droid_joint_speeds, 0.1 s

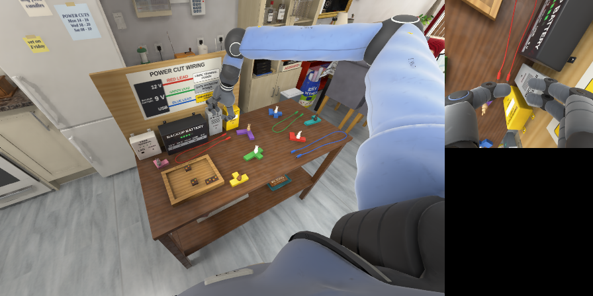R joints 105 52 -104 110 -72 -4 119, 801 -291 182, 28 9 -96, 83 47 29, 27, tips 0 -25 159, 15 24 160, -15 24 160. Torso joints 669. Base. Head -22 46. Camera 130 -37 685, 64 -26 -72, -38 -93 0

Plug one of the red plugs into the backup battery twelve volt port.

[-0.23, 0.13, -0.04, -0.02, 0.08, -0.12, 0.37, 0.82, 0.000, 0.000, 0.000, 0.000, 0.000, 0.000, 0.000, 0.000, 0.000, -0.002, 0.000, 0.000, 0.00, 0.00, 0.00]
